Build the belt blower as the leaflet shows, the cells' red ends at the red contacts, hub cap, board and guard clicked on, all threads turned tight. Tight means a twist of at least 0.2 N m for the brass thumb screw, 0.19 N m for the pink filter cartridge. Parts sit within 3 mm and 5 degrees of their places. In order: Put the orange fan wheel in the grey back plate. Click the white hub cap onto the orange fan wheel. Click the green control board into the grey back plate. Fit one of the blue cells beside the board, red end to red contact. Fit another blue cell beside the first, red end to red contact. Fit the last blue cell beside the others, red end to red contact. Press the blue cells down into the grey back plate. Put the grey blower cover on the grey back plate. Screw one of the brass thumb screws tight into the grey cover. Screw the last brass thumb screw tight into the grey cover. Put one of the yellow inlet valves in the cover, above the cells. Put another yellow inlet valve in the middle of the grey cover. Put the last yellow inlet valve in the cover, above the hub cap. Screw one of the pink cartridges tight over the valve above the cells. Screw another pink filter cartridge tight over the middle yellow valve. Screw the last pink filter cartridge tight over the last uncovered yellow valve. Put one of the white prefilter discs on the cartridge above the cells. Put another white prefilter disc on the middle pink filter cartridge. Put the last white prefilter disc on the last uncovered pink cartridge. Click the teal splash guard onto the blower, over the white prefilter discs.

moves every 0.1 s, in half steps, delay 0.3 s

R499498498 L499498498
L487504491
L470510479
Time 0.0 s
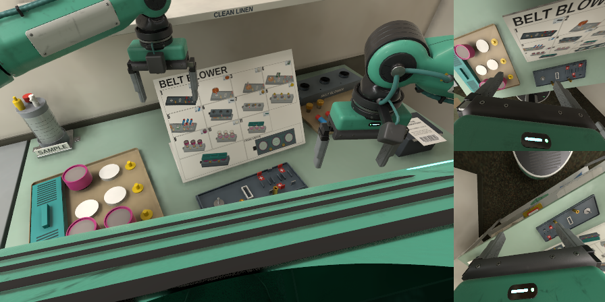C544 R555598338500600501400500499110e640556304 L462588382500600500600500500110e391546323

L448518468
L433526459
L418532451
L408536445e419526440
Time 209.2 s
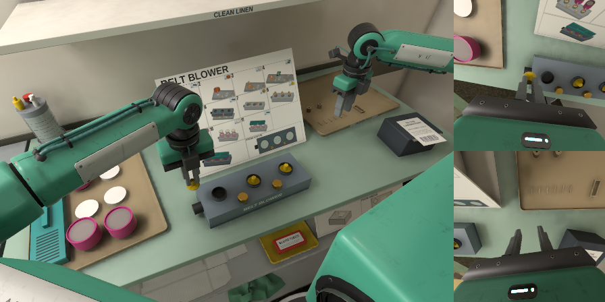C544 R583626417500600500582500557034e673586401 L476626350500600500592500540010e417566279

L506516513
hold
hold
hold
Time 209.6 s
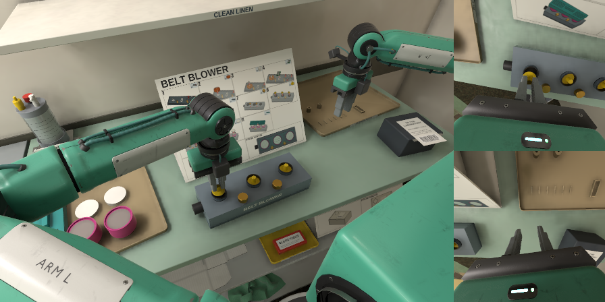C544 R583627418500600500582500557034e673586401 L488633352500600500592500540010e421567291

hold
hold
hold
L499500498
L500504500
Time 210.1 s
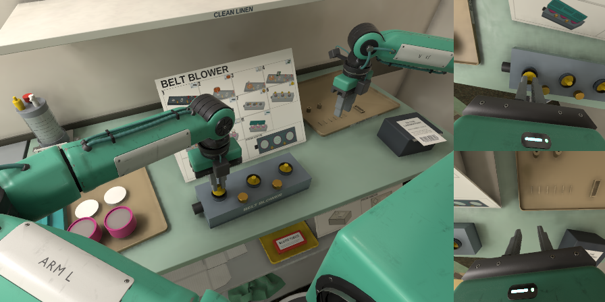C544 R583627418500600500582500557034e673586401 L488634353500600500592500540010e421568291

L500508500501500502500
L500508500
L501508497
L501508497
L501508497
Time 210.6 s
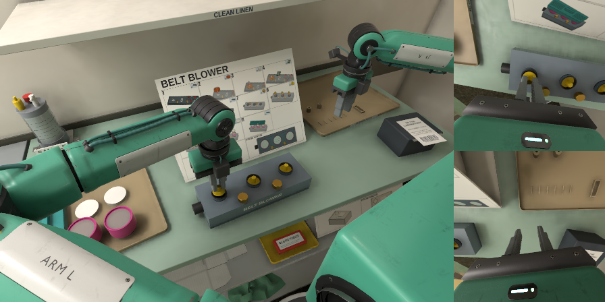C544 R583627418500600500582500557034e673586401 L488635354500600500592500540010e421568291

L499508498
L499508498
L499508498
L501506497
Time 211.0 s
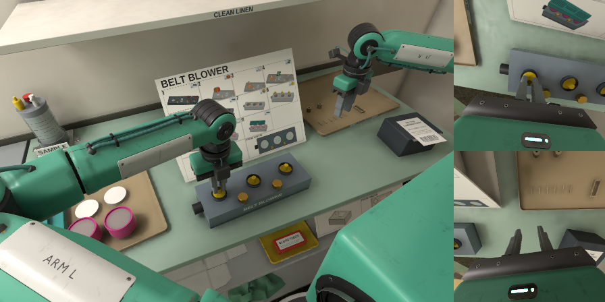C544 R583627418500600500582500557034e673586401 L488638354500600500592500540010e421569292

hold
hold
L499500498
hold
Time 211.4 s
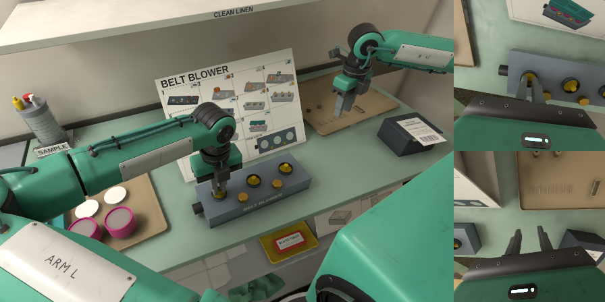C544 R583627418500600500582500557034e673586401 L488639354500600500592500540010e421571292

hold
L499498498500500500509
hold
hold
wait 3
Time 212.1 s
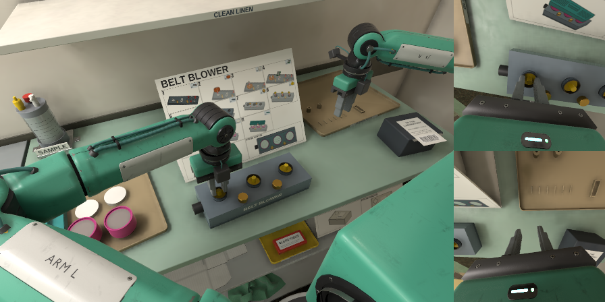C544 R583627418500600500582500557034e673586401 L488639354500600500592500540019e421571292

L488482493500498500540
L467466487500494500540
L437470480500488500540
L406484473500482500528
L383494466500474500500e470504399
L372498463502466499500e476506392
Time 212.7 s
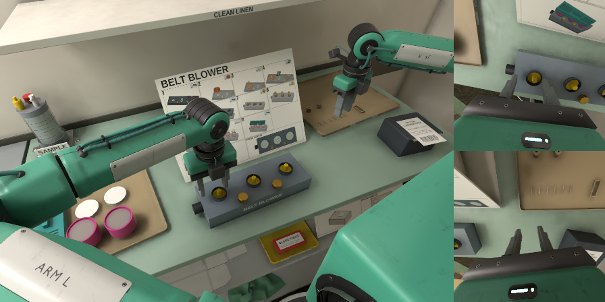C544 R583627418500600500582500557034e673586401 L485636353500600500591500542051e420569289

L370502462500462500500e481508393
L371504463500464500500
L379506468500468500500
L387506469500472500500
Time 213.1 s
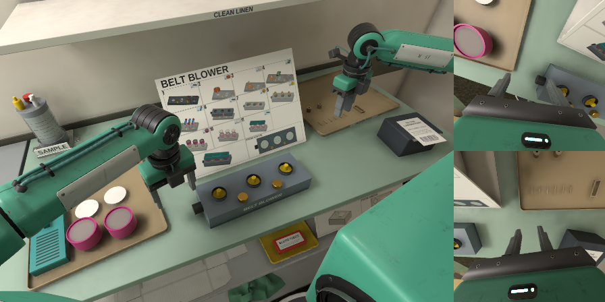C544 R583627417500600500582500557034e673586401 L459634345500600500579500561079e414570268

L408506472501480502500
L429504479501486502500e501504470
L462502490e501494488
L485498496e501494502
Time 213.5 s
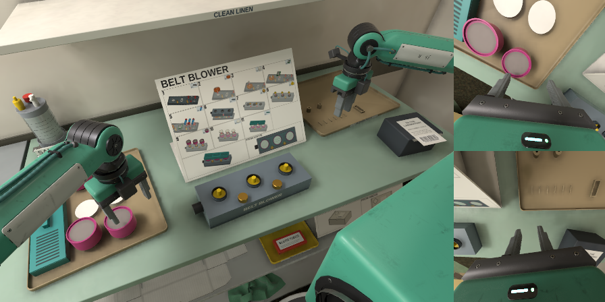C544 R583626417500600500582500557034e673587401 L437636339501600500566499575079e412573250

Le500500504
hold
hold
hold
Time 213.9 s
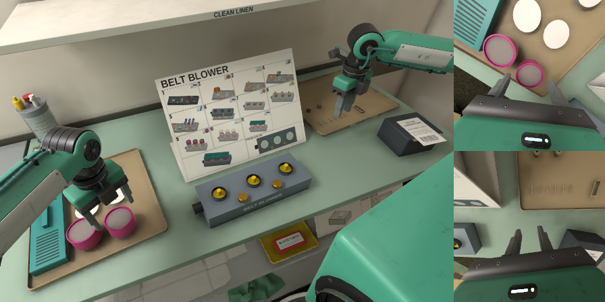C544 R583627417500600500582500557034e673586401 L427636337500600500561500579079e413573245

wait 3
L502512499
L502528499
L502536499
L502538499
